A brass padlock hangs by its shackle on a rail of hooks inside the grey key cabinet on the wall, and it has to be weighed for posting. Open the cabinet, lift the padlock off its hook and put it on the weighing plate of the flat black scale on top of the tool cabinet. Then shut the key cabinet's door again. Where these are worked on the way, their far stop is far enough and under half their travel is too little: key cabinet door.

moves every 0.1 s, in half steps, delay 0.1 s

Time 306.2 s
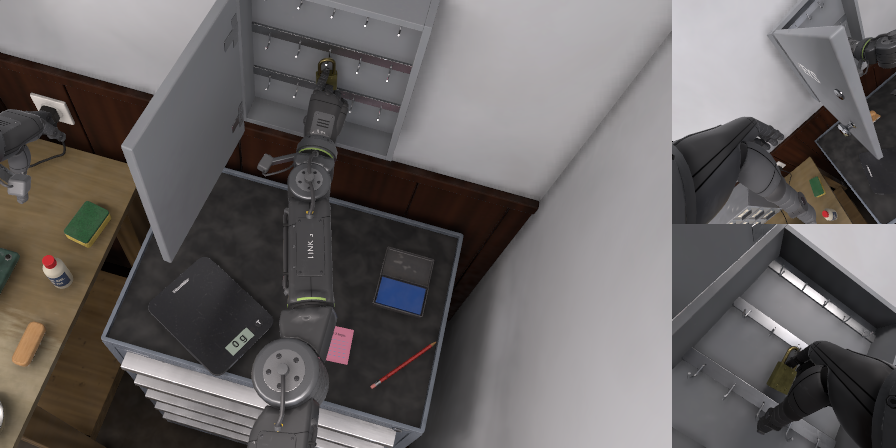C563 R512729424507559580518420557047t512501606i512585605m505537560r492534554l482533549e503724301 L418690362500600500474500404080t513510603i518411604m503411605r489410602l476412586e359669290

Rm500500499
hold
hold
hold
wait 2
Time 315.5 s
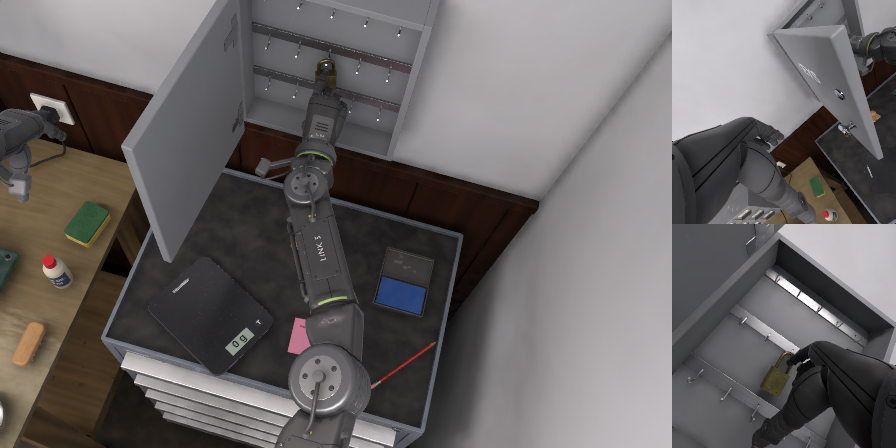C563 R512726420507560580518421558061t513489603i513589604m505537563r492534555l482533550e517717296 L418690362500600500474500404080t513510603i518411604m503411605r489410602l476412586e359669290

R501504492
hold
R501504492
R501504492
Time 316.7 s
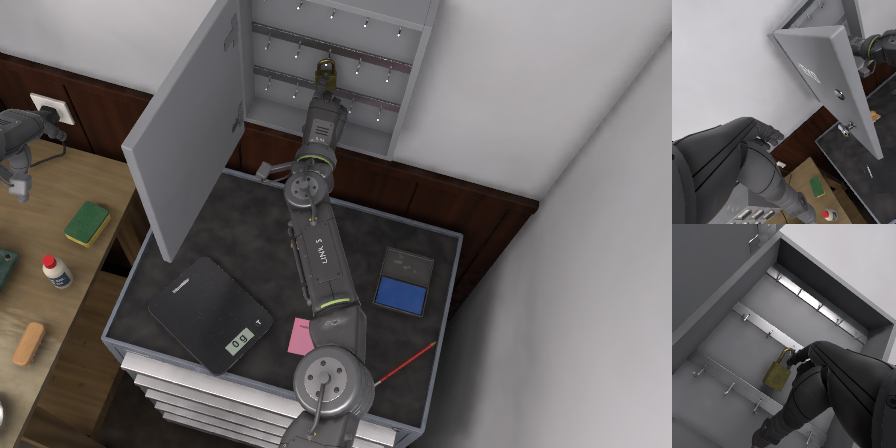C563 R512728420507560580518421558061t513489603i513589604m505537563r492534555l482533550e517718297 L418690362500600500474500404080t513510603i518411604m503411605r489410602l476412586e359669290

R507506517
R504500512e404540522
R498494502502500500500e418534516
hold
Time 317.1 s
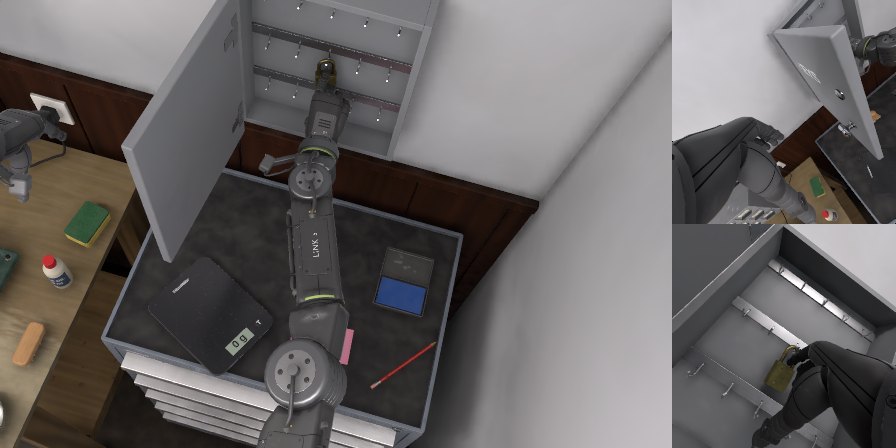C563 R513729424507560579518421559061t513489603i513589604m505537563r492534555l482533550e506722300 L418690363500600500474500404080t513510603i518411604m503411605r489410602l476412586e359669290

hold
hold
hold
hold
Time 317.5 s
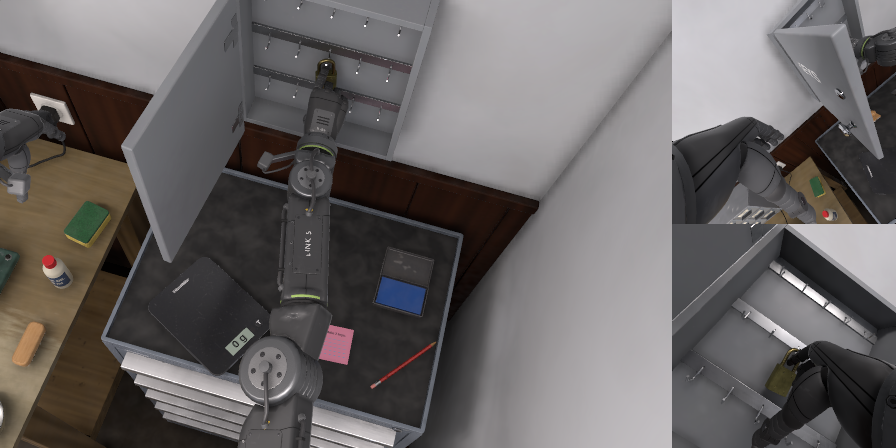C563 R512728424507560580518420558061t513489603i513589604m505537563r492534555l482533550e500724301 L418690362500600500474500404080t513510603i518411604m503411605r489410602l476412586e359669290

hold
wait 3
R502498490
hold
hold
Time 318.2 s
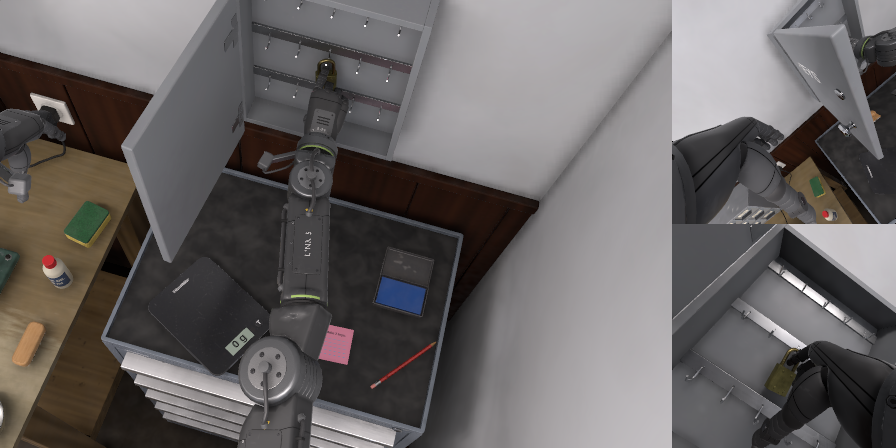C563 R512728424507560580518420558061t513489603i513589604m505537563r492534555l482533550e500724301 L418690362500600500474500404080t513510603i518411604m503411605r489410602l476412586e359669290

hold
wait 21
R500504490
R500508490e506500499
R500510490e516498498
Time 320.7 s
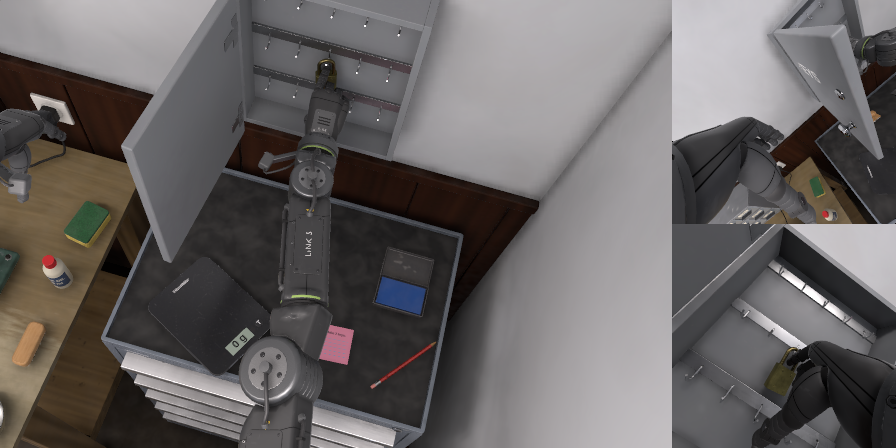C563 R513728424507560580518420558061t513489603i513589604m505537563r492534555l482533550e500725301 L418690362500600500474500404080t513510603i518411604m503411605r489410602l476412586e359669290

R500510490e522496497
hold
hold
Ri500498501
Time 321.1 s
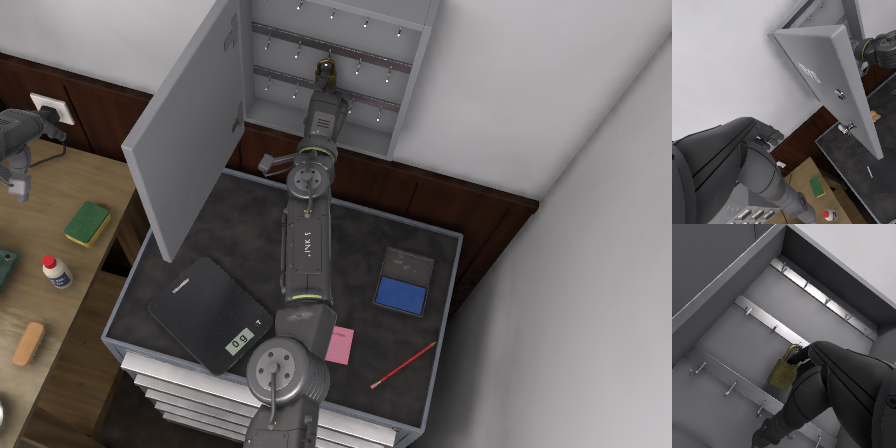C563 R513730424507560580518420558062t513489603i513591603m505537563r492534555l482533550e503724301 L418690362500600500474500404080t513510603i518411604m503411605r489410602l476412586e359669290

Rt500508501i500493502
Rt500512503i500487504m500500499l500500499
Rt500512503i500486504m500500498r500500499l500500498
Rt500508502i500486503m500500498r500500498
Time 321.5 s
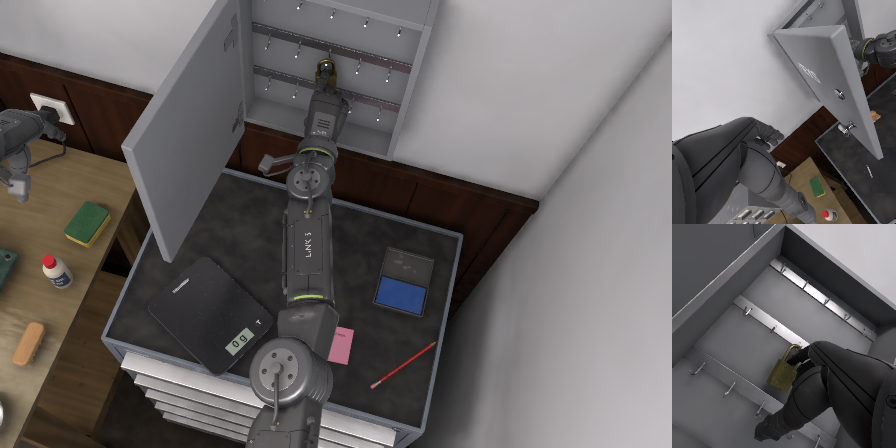C563 R513729424507559580518420558053t513497605i513588604m505537562r492534555l482533550e503724300 L418690362500600500474500404080t513510603i518411604m503411605r489410602l476412586e359669290

Rm500500498
Rr500500498l500501499
Rt500501500m500500499
Rm500500499
hold
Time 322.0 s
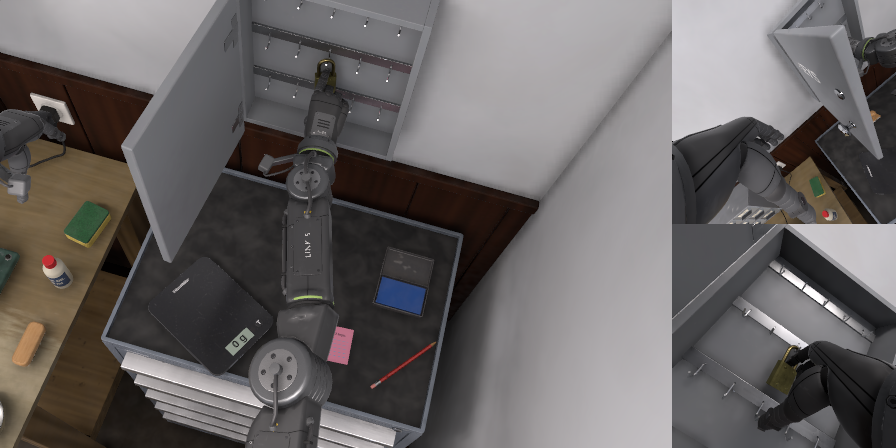C563 R513729424507559580518420557045t513503606i513586605m505537560r492534553l482534548e503724301 L418690362500600500474500404080t513510603i518411604m503411605r489410602l476412586e359669290

hold
hold
Rl501500499
Rm500500499
hold
Rr499500499
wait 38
R501506492
hold
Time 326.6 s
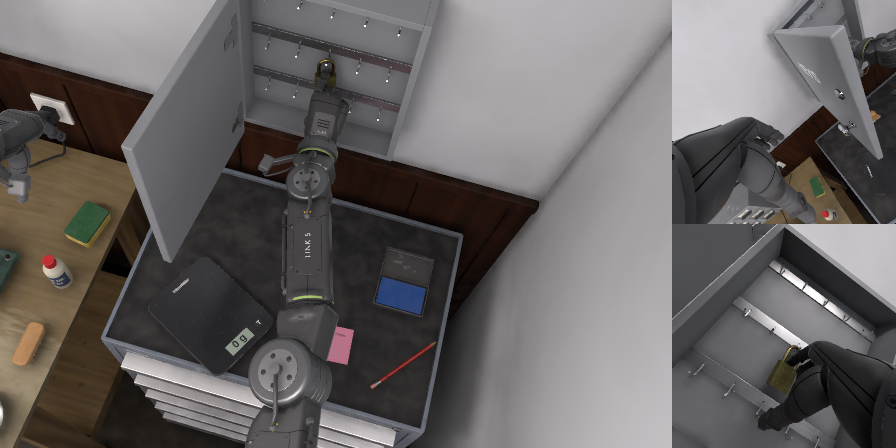C563 R513729424507559580518420557045t513504606i513586605m505537558r491534552l482534547e503724301 L418690362500600500474500404080t513510603i518411604m503411605r489410602l476412586e359669290

R499504490
R500504490m500500501r500500501
R500502488
hold
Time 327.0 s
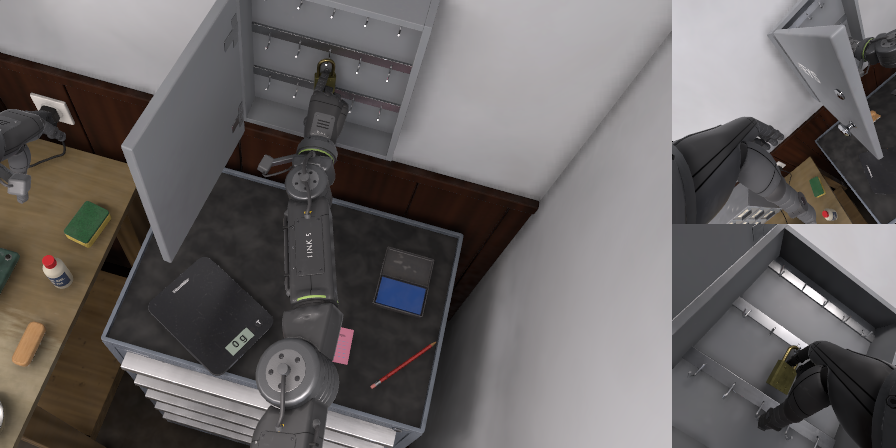C563 R512729424507559580518420557045t513504606i513586605m505537559r491534552l482534547e507722300 L418690362500600500474500404080t513510603i518411604m503411605r489410602l476412586e359669290

R500500490
R499500490
R500498490
Rl500500501
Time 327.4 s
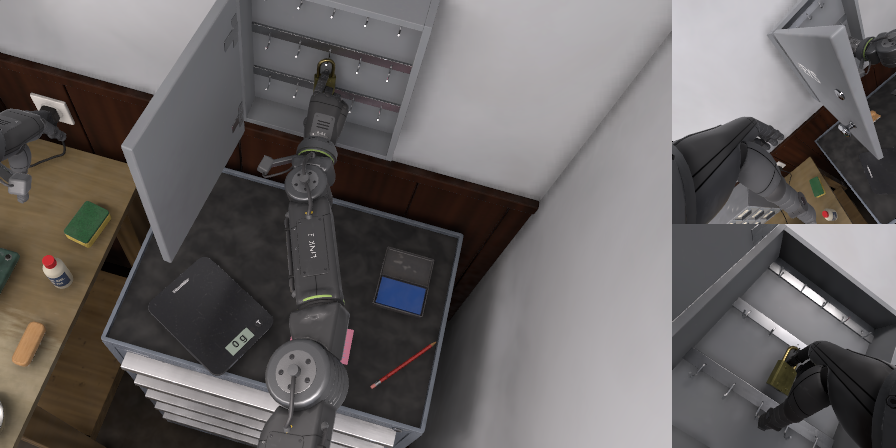C563 R512728423507559580518420557045t513504606i513585605m505537559r491534553l482534547e510721299 L418690362500600500474500404080t513510603i518411604m503411605r489410602l476412586e359669290

R500500490
R499500492t500502500i500489502
Rt500503500i500488502r500500499
Rt500504500i500487502m500500499l500500499
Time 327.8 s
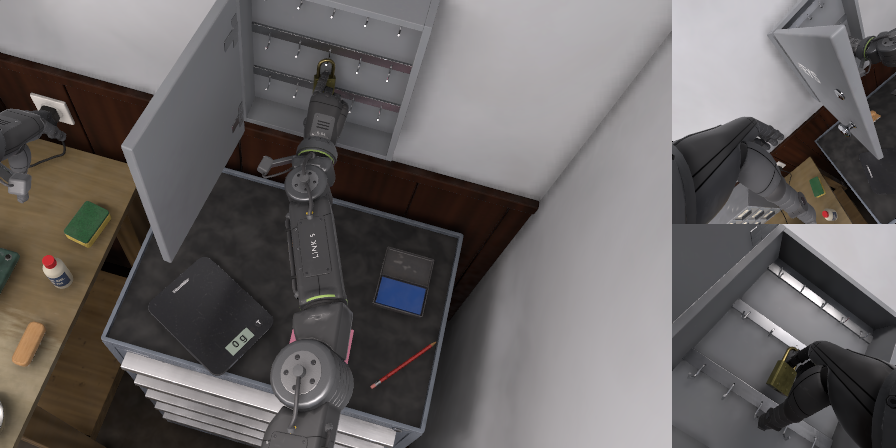C563 R512728423507559580518420557044t513504606i513584605m505537559r491534553l482534548e510720299 L418690362500600500474500404080t513510603i518411604m503411605r489410602l476412586e359669290

Rt500505500i500486502
Rt500505500i500484502
Rt500506500i500483502m500500499r500501499
Rt501506499i501482501m500500499l501500499
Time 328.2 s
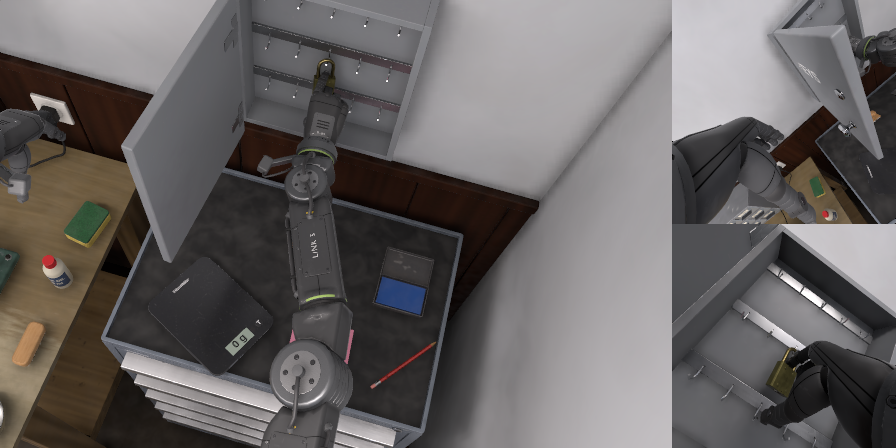C563 R512728423507559580518420557037t513510606i512582606m505537558r491534552l482534547e510720299 L418690362500600500474500404080t513510603i518411604m503411605r489410602l476412586e359669290

Rt500506500i501481501m500500498r500501498
R499504492t500506499i501479500
R499506490t500505499i501479500l500500499
R499506490t500505499i501478500
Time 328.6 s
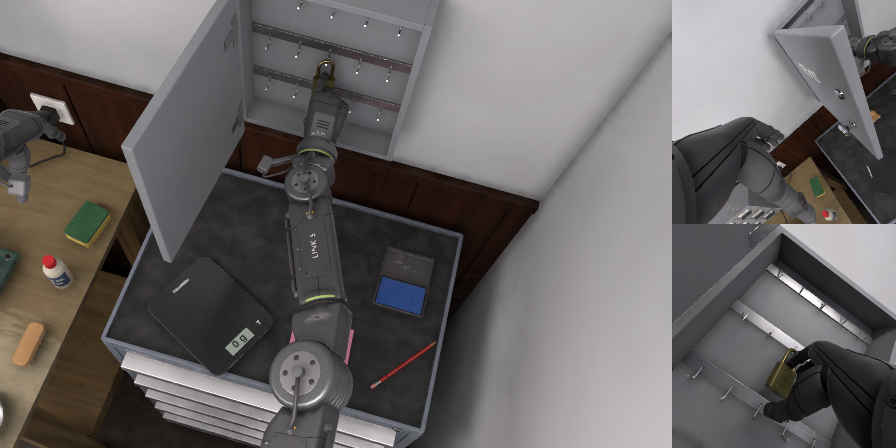C563 R512727423507559580518420557029t513516606i513579606m505537557r492535550l482534546e510720299 L418690362500600500474500404080t513510603i518411604m503411605r489410602l476412586e359669290

Rt500501499i501481500m500500501r500500501
R501506492t499493500i500487500m500500503l500500501
R499504492t499487500i500493500m500500505r500500502l500500503
Rt500487500i500493500m500500505
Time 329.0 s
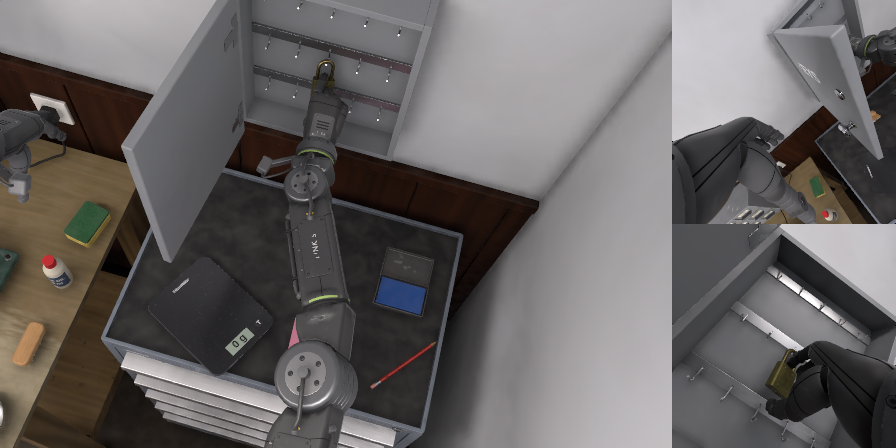C563 R512727422507559580518420557029t513517605i513580605m505537558r492535551l482534546e512719298 L418690362500600500474500404080t513510603i518411604m503411605r489410602l476412586e359669290

R499502492i500491500r500500502
Ri500489500l500500501
Ri500487500r500500502l500500501
Ri500486501
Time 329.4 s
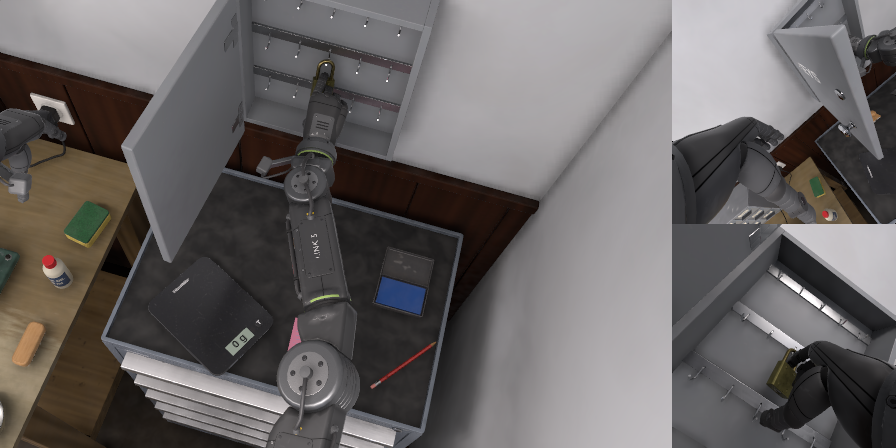C563 R512727422507559580518420557040t513506605i512580604m505537562r492535553l482534548e513719298 L418690363500600500474500404080t513510603i518411604m503411605r489410602l476412586e359669290

R501502492i501485501
Ri501484501r500499501
Ri501483500
Ri501483500
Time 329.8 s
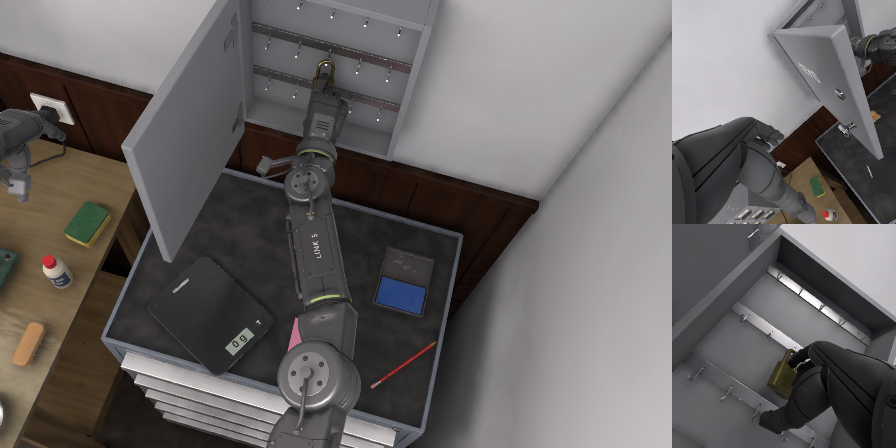C563 R512727422507559580518420557040t513506605i513579605m505537562r492534554l481534549e513718298 L418690362500600500474500404080t513510603i518411604m503411605r489410602l476412586e359669290

Rt499502500i500494501r500500501l501499501
Rt500507500i501487501m500500499r500499500l501499500
Rt501521498i502474499m500500497r500500498l501500499
Rt502533492i503459493l501500498
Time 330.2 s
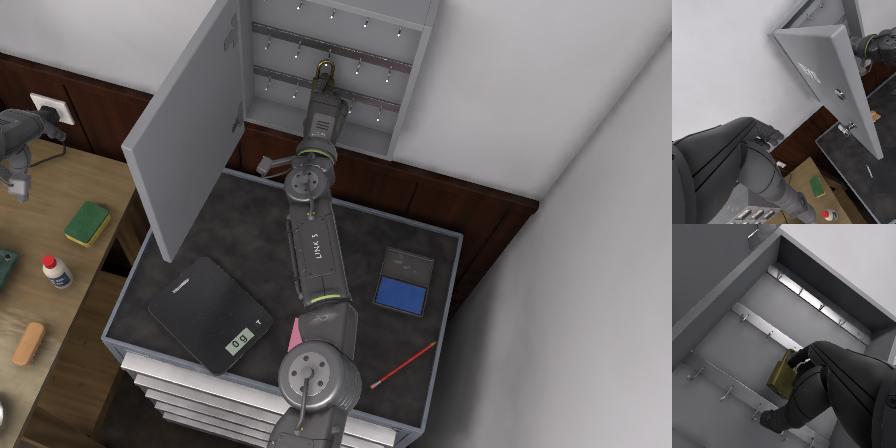C563 R512727422507559580518420557038t513507605i513579605m505537562r492534555l482533550e513718298 L418690362500600500474500404080t513510603i518411604m503411605r489410602l476412586e359669290

Rt502532491i503457491m500500497r500500497l501500498
Rt499484501i500494500m500500502r500500502l500500501
R499510494t499478503i501493500m500500503r500500502
Rt499475502i502491500
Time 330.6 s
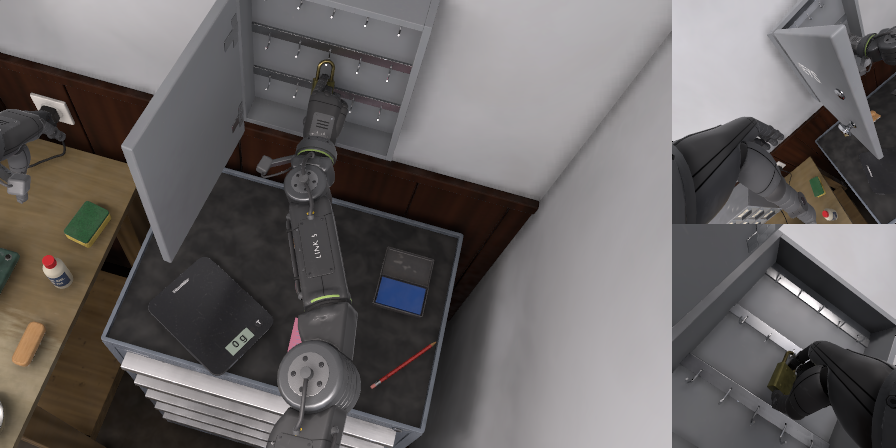C563 R512726422507559580518420557020t513524603i511577605m505537560r492534554l482533548e513718298 L418690362500600500474500404080t513510603i518411604m503411605r489410602l476412586e359669290

R501504494t500503500i501493501l500500501
Rt501520497i501483500m500500499r500500499l500500499
R499500492t502535492i502469497m500500497r500500498l500500498
Rt504538484i504456491
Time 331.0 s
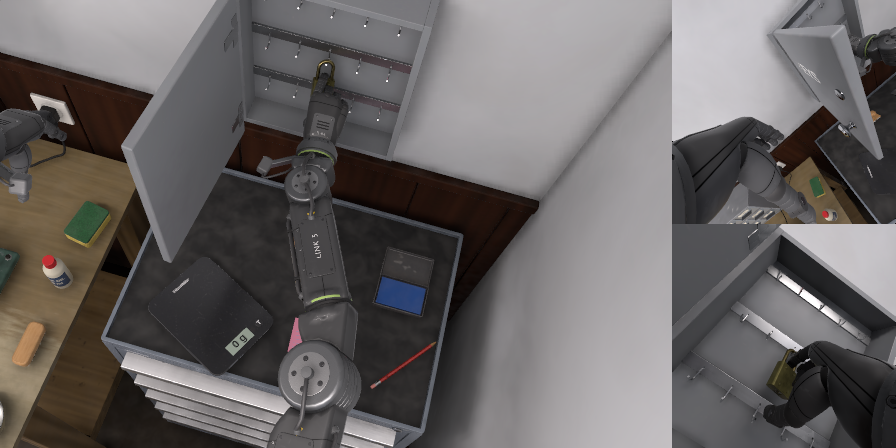C563 R512727422507559580518420557028t513517604i513579605m505537562r492534555l482533549e513718298 L418690362500600500474500404080t513510603i518411604m503411605r489410602l476412586e359669290

R499504494t503523490i504462493m500500497r500500498l501500498
Rt499477503i500489500m500500503r500500502l500500501
Rt499472503i499488500r500500502
Rt499493502i498494500m500500503l500500502
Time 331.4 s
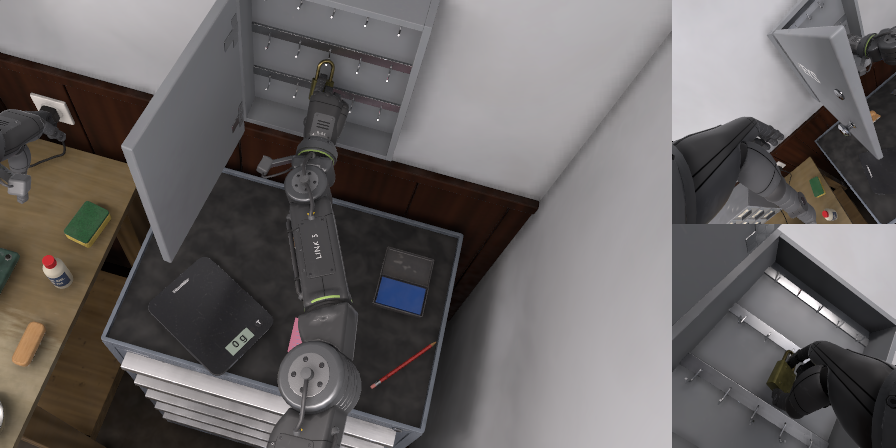C563 R512726422507559580518420557018t513526603i514575605m505536560r492534554l482533548e512718298 L418690362500600500474500404080t513510603i518411604m503411605r489410602l476412586e359669290

R499504494t500511498i500488500m500500499r500500499l501500500
Rt502529494i501476499m500500497r500500498l500500498
Rt503533487i503462493l500500498
Rt503526488i503461492m500500497r500500498l500500498
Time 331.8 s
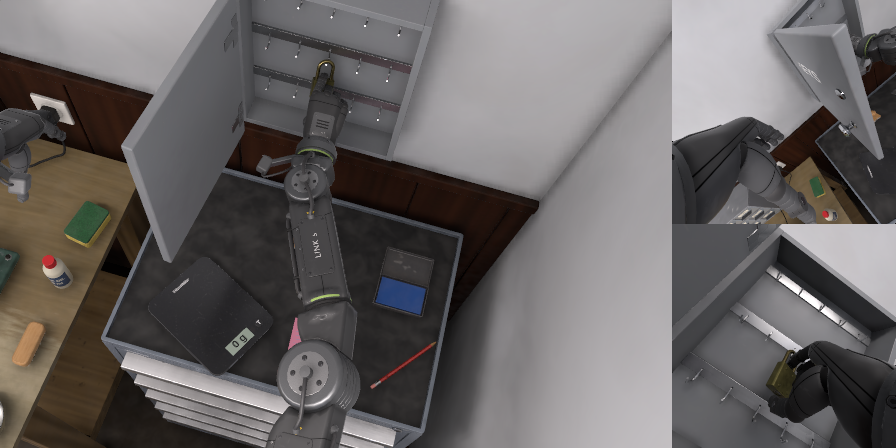C563 R512726422507559580518420557013t513531602i513576605m505537560r492534553l482533548e513718298 L418690363500600500474500404080t513510603i518411604m503411605r489410602l476412586e359669290

Rt502518492i503466494m500500497r500500498l501501498
Rt502513495i503472497r500500498
Rt502509497i503477498m500500497r500500498l500501498
Rt501504499i501482500r500500498l500500498
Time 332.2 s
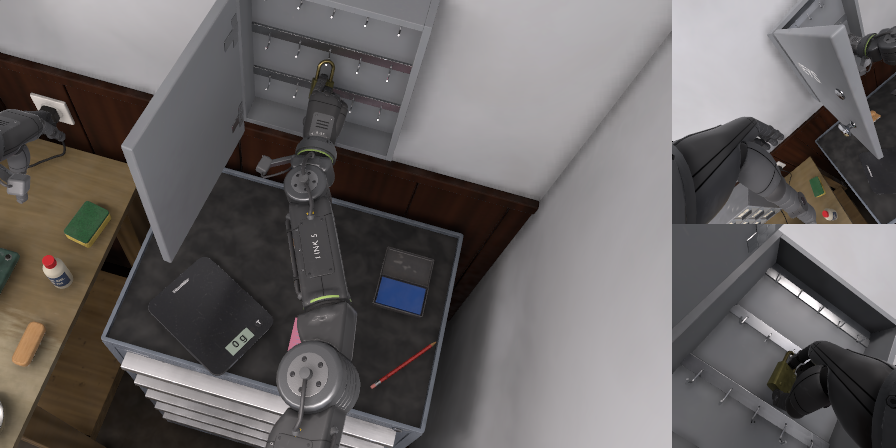C563 R512726422507559580518420557012t513532602i513575605m505537557r492534551l482534546e513718298 L418690362500600500474500404080t513510603i518411604m503411605r489410602l476412586e359669290

Rt500501500i500486500m500500498r500500498l500500498
Rt500498500i500489500m500500498r500501498
Rt500498500i500490500m500501498l500501499
Rm500501499
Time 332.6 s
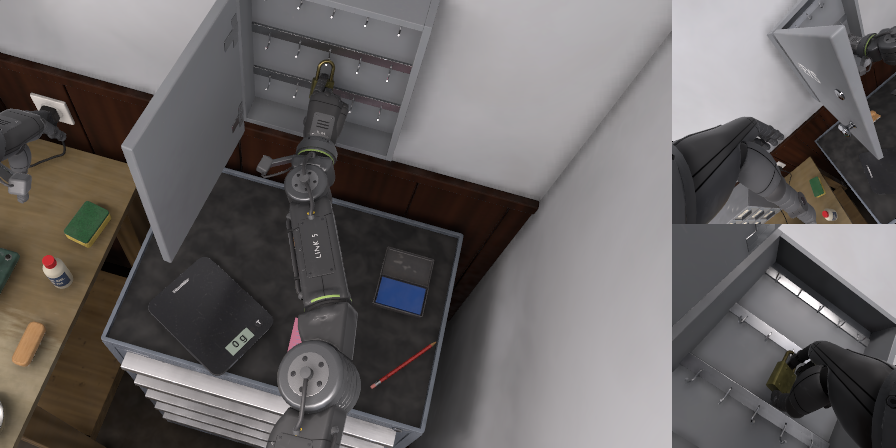C563 R512726422507559580518420557015t513529603i512576605m505537554r492534549l482534544e513718298 L418690362500600500474500404080t513510603i518411604m503411605r489410602l476412586e359669290

Rt501503499i501486500r499501499
Rt501508497i501480499
Rt501510497i502477499m500500499
R499502492r500501499
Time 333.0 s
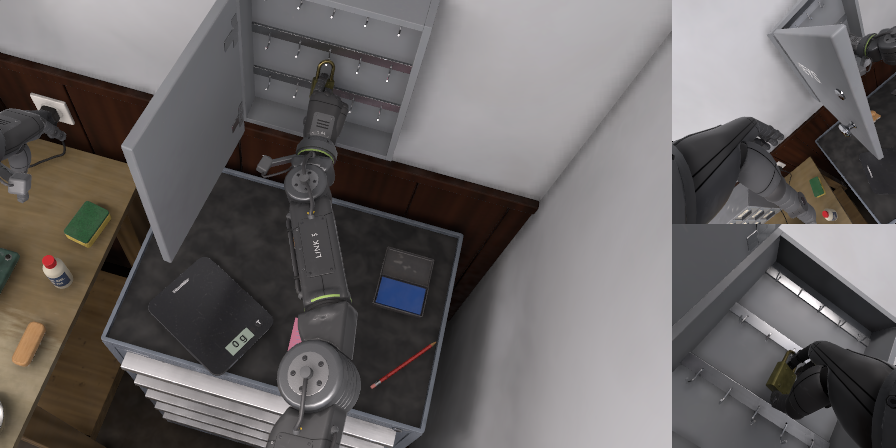C563 R512726422507559580518420557014t513530602i513576605m505538554r491535548l482535543e513718298 L418690362500600500474500404080t513510603i518411604m503411605r489410602l476412586e359669290

R499502492i501479499
R499502492t501507498i501480499
R499502490t501506498i501481499
Rt500504498i501483499
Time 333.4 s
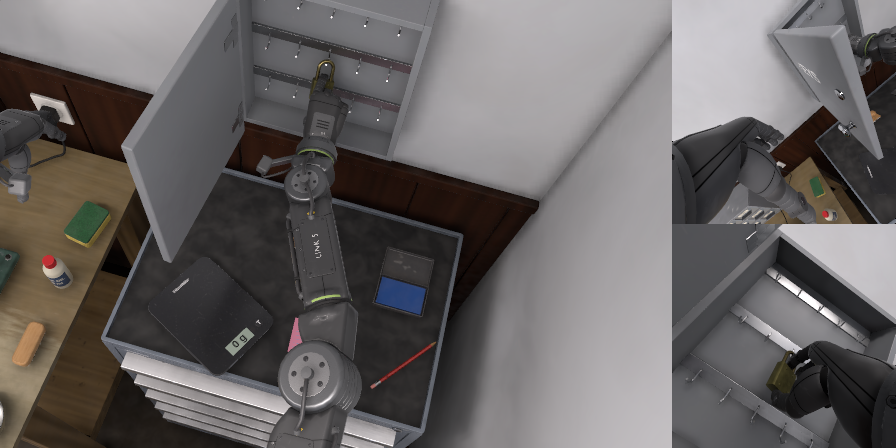C563 R512726422507559580518420557013t513531602i513576605m505538553r491536547l482535543e513718298 L418690362500600500474500404080t513510603i518411604m503411605r489410602l476412586e359669290

Rt500504499i501484500
Rt500503500
hold
Rt501504499i501483500
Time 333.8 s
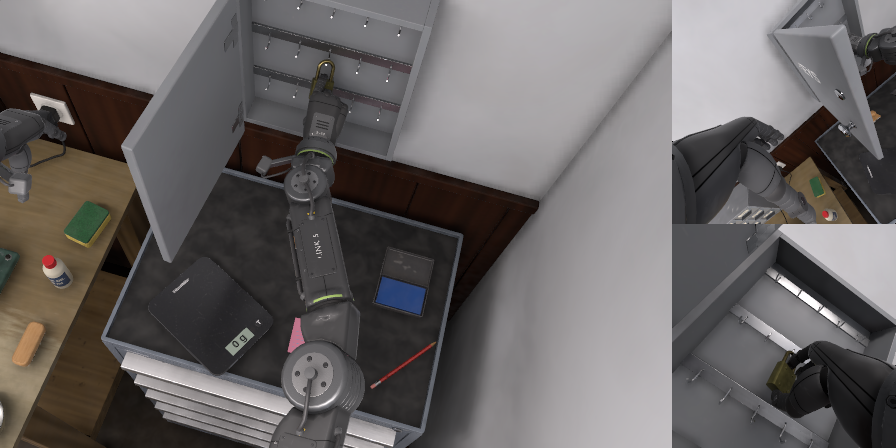C563 R512726421507559580518420558013t513531603i513576605m505538553r491536547l482535543e514717298 L418690363500600500474500404080t513510603i518411604m503411605r489410602l476412586e359669290

Rt501503499i501484500
Rt500501499i500486500
Rt500499500i500487500
Rt500506498i501480499m500500501
Rt501515494i502470496r500500501
Rt502519491i503465494
Ri503466494r500501500
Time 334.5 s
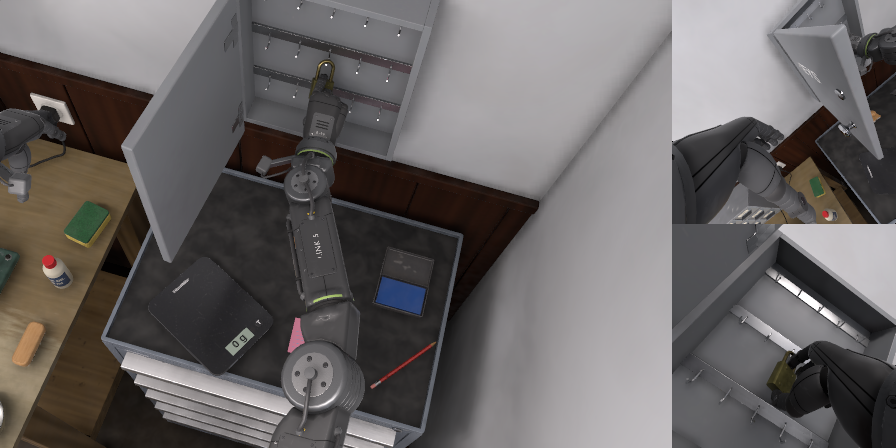C563 R512726421507559580518420557013t513532602i512576605m505538553r491536547l482535543e514717298 L418690363500600500474500404080t513510603i518411604m503411605r489410602l476412586e359669290

Rt503515493i503469495m500500499
R501502492t502513494i502470496
Rt502512495i502472496
R501500492t501511496i502473497
